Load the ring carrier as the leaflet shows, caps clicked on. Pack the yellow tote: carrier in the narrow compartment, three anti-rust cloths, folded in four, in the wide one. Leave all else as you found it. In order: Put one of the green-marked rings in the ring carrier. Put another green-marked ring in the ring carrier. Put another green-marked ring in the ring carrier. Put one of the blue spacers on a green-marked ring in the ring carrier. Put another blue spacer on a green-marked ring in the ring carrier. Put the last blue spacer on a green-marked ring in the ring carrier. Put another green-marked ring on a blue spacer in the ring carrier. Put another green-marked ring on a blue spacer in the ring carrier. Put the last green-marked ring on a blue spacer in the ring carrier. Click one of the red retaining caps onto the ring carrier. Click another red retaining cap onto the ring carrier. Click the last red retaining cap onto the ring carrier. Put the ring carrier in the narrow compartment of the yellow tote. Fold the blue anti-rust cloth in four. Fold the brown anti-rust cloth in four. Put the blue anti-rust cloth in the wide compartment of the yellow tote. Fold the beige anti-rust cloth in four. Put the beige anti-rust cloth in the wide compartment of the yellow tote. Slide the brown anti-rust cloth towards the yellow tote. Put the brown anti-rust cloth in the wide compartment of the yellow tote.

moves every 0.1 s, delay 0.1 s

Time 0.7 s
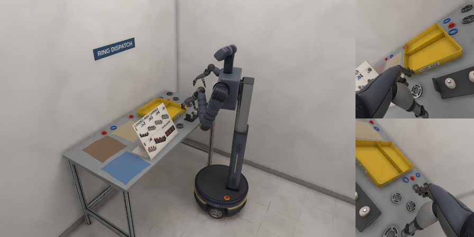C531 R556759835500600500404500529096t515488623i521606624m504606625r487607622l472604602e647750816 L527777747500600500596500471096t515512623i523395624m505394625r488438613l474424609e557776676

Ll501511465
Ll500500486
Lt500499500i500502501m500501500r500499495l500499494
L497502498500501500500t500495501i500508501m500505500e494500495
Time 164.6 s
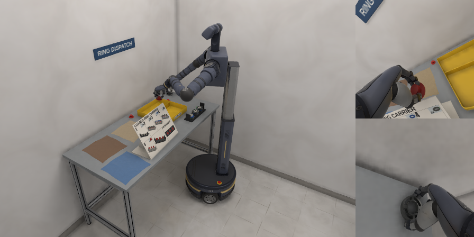C531 R477813907500600500440500580064t515507625i524587625m506586625r490540562l479540556e551713874 L463735721487599505593514465020t516472624i524439626m506435625r490457556l478458551e517688632

Rr500500497l500500498
Rl500500498
R500498500t500518499r500501497l500501498
R501493499
R501485499
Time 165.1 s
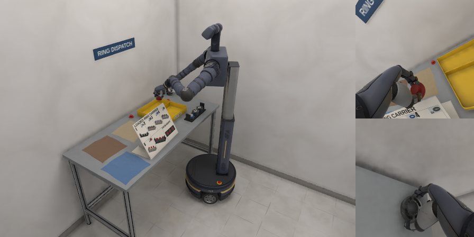C531 R477813906500600500440500580064t515507625i524586626m506585625r490540558l479540553e551713874 L463735721487599505593514465020t516472624i524439626m506435625r490457556l478458551e517688632

R502473500r500501499l500501498
R503462498
R506458490500498500500
R510461480500496500500r499501499e520469519
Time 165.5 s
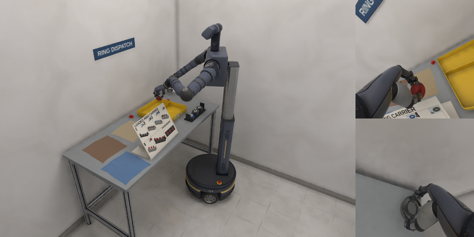C531 R477800906500600500440500580064t515507625i524586626m506585625r490542557l478542551e556706879 L463735721487599505593514465020t516472624i524439626m506435625r490457556l478458551e517688632

R515476467499494500500
R518490457499492500500
R519498451499490500500
R519500451500490500500
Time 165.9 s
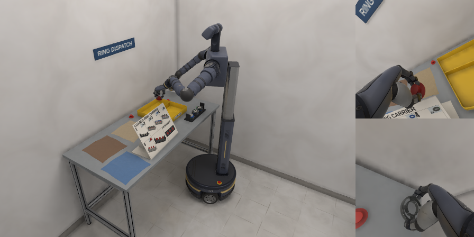C531 R484791891500600500432500573063t515507625i524586626m506585625r490542556l478542551e565696886 L463735721487599505593514465020t516472624i524439626m506435625r490457556l478458551e517688632

R519500451500490499500
R519500451500490499500
R519500452499490500500
R519500451499490500500
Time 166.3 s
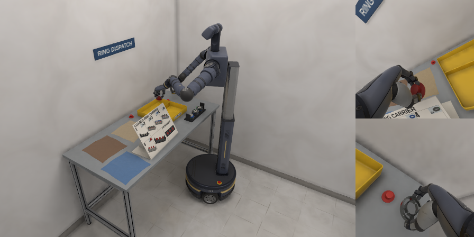C531 R492791870500600501422500563063t515507625i524586626m506585625r490542556l478542551e569696886 L463735721487599505593514465020t516472624i524439626m506435625r490457556l478458551e517688632

R519500451500490500500
R520500451500490500500e498507497
R520500452499490500500
R518500452499490500500
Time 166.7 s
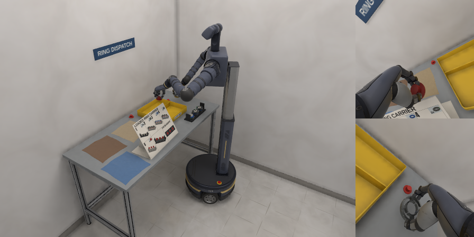C531 R501791849500600500414500550063t515507625i524586626m506585625r490542556l478542551e570699885 L463735721487599505593514465020t516472624i524439626m506435625r490457556l478458551e517688632

R519500451500490499500
R519500451500490500500
R520500451500490500500
R520500451500490500500
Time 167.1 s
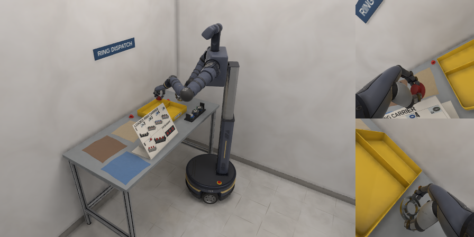C531 R509792828500600500407500537063t515507625i524586626m506585625r490542556l478542551e569706882 L463735721487599505593514465020t516472624i524439626m506435625r490457556l478458551e517688632

R519499452500490500500e493523485
R519500452500490500500
R518500451500490500500
R519500451499490499500
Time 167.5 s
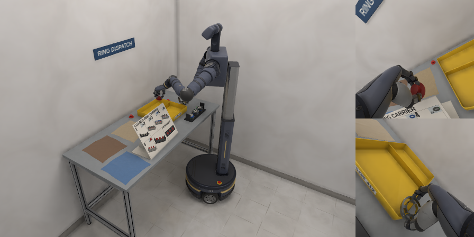C531 R518792807499600500403499523063t515507625i524586626m506585625r490542556l478542551e567716876 L463735721487599505593514465020t516472624i524439626m506435625r490457556l478458551e517688632

R520499451499490500500e494526476
R520499452500490500500e493526473
R519499452500490500500e494527470
R519501453500491499500e496526469
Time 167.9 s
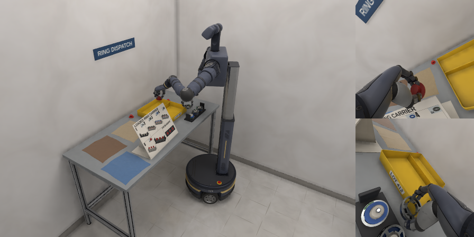C531 R526791786500600500400500508063t515507625i524586626m506585625r490542556l478542551e565728865 L463735721487599505593514465020t516472624i524439626m506435625r490457556l478458551e517688632

R517504458500492500500e497522471
R513507466499493500500e498516475
R508512481e500509486
R503513494
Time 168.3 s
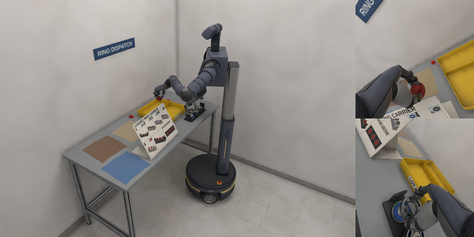C531 R532794770500600500400500497063t515507625i524586626m506585625r490542556l478542551e563738852 L463735721487599505593514465020t516472624i524439626m506435625r490457556l478458551e517688632

R501508501500499500500
R500502501
R499500501500500500500
hold
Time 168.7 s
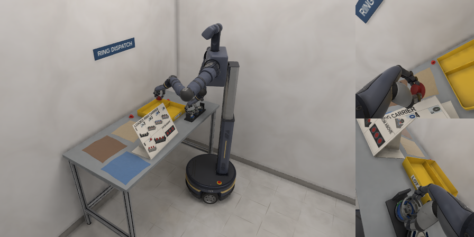C531 R533797769500600500400500496063t515507625i524586626m506585625r490542556l478542551e564738851 L463735721487599505593514465020t516472624i524439626m506435625r490457556l478458551e517688632

R500500500
R501502500
R501504500
R500505500
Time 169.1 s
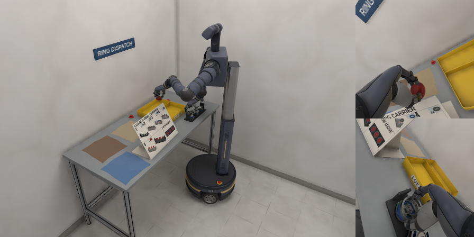C531 R533798769500600500400500496063t515507625i524586626m506585625r490542556l478542551e564739851 L463735721487599505593514465020t516472624i524439626m506435625r490457556l478458551e517688632

R500505500
R500505500
R500505500
R500505500
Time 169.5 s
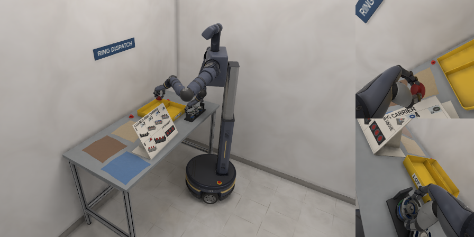C531 R533800770500600500400500496063t515507625i524586626m506585625r490542556l478542551e564739851 L463735721487599505593514465020t516472624i524439626m506435625r490457556l478458551e517688632

R500504500
R500504500
R500505500
R500505500
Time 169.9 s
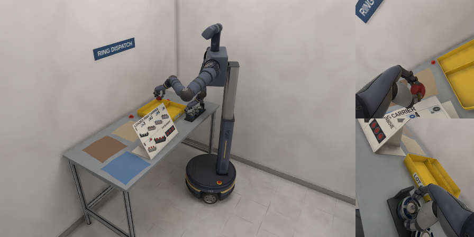C531 R533803770500600500400500496063t515507625i524586626m506585625r490542556l478542551e565739850 L463735721487599505593514465020t516472624i524439626m506435625r490457556l478458551e517688632

R501505500
R501505500
R500505500
R500499500
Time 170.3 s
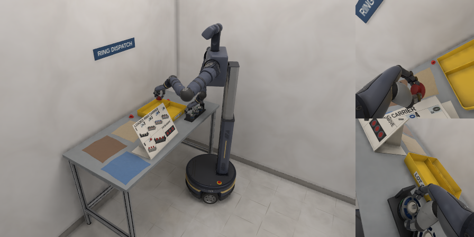C531 R533804769500600500400500496063t515507625i524586626m506585625r490542556l478542551e565739850 L463735721487599505593514465020t516472624i524439626m506435625r490457556l478458551e517688632

hold
R500500500
hold
hold
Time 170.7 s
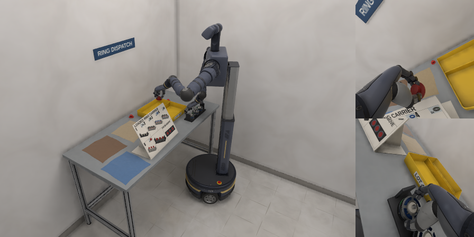C531 R533804769500600500400500496063t515507625i524586626m506585625r490542556l478542551e565739850 L463735721487599505593514465020t516472624i524439626m506435625r490457556l478458551e517688632

hold
Rt501517499m501491499r500501499
Rt500508500i499496500m500496500
Rt500499500i500501500m499500500r500499500
Rt500498500i500502500m500501500r500499500
Rt500498500i500503500m500503500
Rt500497500i500504500m500504500
Rt500495500i500506500m500507500r500499502l500499502
Rr500499506l500499503
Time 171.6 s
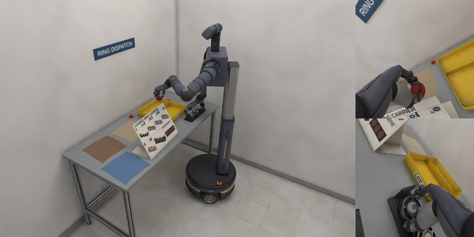C531 R533804769500600500400500496070t515504625i524589626m506588625r490542556l478542551e565739850 L463735721487599505593514465020t516472624i524439626m506435625r490457556l478458551e517688632

Rm501504500r500499505l501498506
Rl500500504
Rr500500502l500500502
Rr500500502l500500502
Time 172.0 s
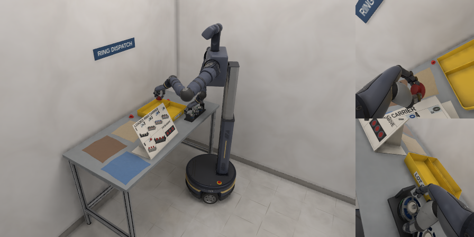C531 R533804769500600500400500496079t515499625i524594626m506594625r490541561l478540556e565739850 L463735721487599505593514465020t516472624i524439626m506435625r490457556l478458551e517688632

Rr500500502
Rr500500502
R500496500r500500502l501500501
R501489500t500499500m500499500r500500502l501499502
R500480502t500508500i500492500m500491500
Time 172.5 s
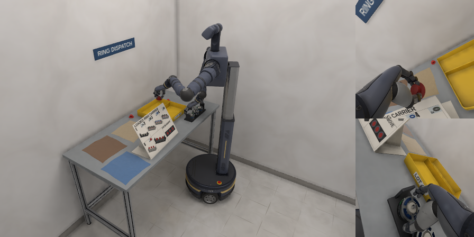C531 R533803769500600500400500496080t515499625i524594626m506594625r490540565l479540558e565739850 L463735721487599505593514465020t516472624i524439626m506435625r490457556l478458551e517688632

R498471504500501500500t500510500i500489500m500488500
R490473515500502500500t500510500i500489500m500488500e495490514
R481483530500504500500t500509500i500490500m500490500e493482523
R475493540501506500500t500509500i500495500m500495500e495477529
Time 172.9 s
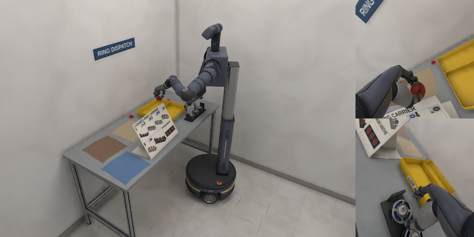C531 R530793774500600500400500498058t515509625i524582626m506581625r490540566l479539560e565737854 L463735721487599505593514465020t516472624i524439626m506435625r490457556l478458551e517688632

R474498542500506500500t500502500i500499500m500499500e498476528
R474500542500506500500t500502499i500497499m500497499l500500499e499475527
R474499543500506500500t500502500i500498500m500498500l500501500e500475526
R474499543500506500500t500504500i500497500m500498500e500474524
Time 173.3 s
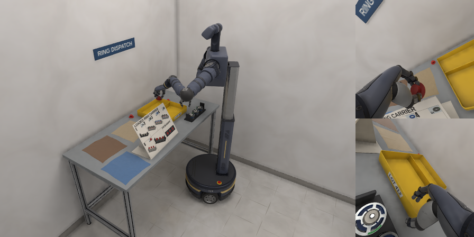C531 R519792792500600500400500507047t515515624i524577625m506577625r490540566l479539559e563727866 L463735721487599505593514465020t516472624i524439626m506435625r490457556l478458551e517688632

R474500542500506501500t501511498i500494499m500495499r500500498l500500498
R473500542500505501500t500501500i500500499m500501500r500500501l500499500
R473499543500505500500i500502500r500500501
R474499543500506500500m500503501
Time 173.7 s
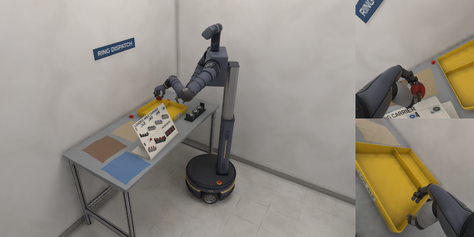C531 R507792810500600500401500515039t515521624i524574625m506575625r490540565l478539559e563716875 L463735721487599505593514465020t516472624i524439626m506435625r490457556l478458551e517688632

R474500542500506500500
R474500542500506500500
R474499542501506500500e497483509
R474499542500506500500e496484507
